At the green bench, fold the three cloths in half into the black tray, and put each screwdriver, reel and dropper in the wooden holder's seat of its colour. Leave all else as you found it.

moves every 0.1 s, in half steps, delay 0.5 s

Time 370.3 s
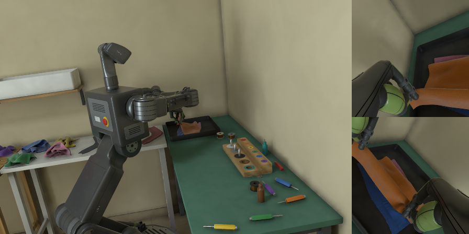C516 R484638695502600508589495545000t511550617i520538621m504562623r487547621l472549609e507583619 L484638745512599500416511447000t511449617i520461621m504438623r488453621l472451610e383589717

R474500496 L474500496
R484498496 L484500498
hold
R502498498
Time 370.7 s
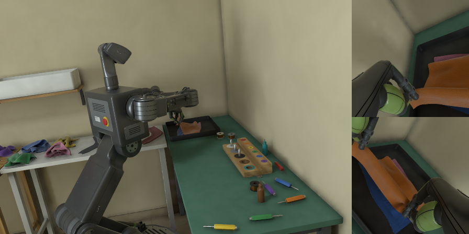C516 R482639695502600508589495545000t511550617i520538621m504562623r487547621l472549609e507583620 L483638745512599500416511447000t511449617i520461621m504438623r488453621l472451610e382588717

hold
hold
hold
hold
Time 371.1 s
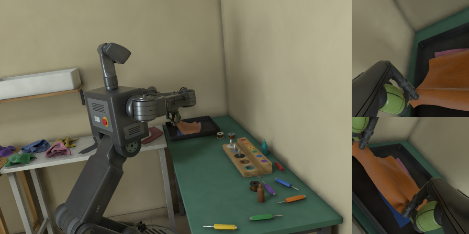C516 R478639695502600508589495545000t511550617i520538621m504562623r487547621l472549609e504584622 L478638745513599500416511447000t511449617i520461621m504438623r488453621l472451610e377588717

R498496496 L498496498
R490492496 L490492498
R480488498 L480488496
R474486498 L474486496
R474488498 L476486498
